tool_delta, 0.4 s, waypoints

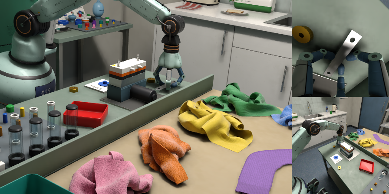R 124 568 1587, 0 100 -1, 81 -1 -58, 29, tips 0 -24 133, 18 13 131, -18 12 131. Base. Camera 570, 2 36 93, 100 -6 0

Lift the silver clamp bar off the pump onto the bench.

R500500503500500500504t500497500i503502500m497502500 B500500500
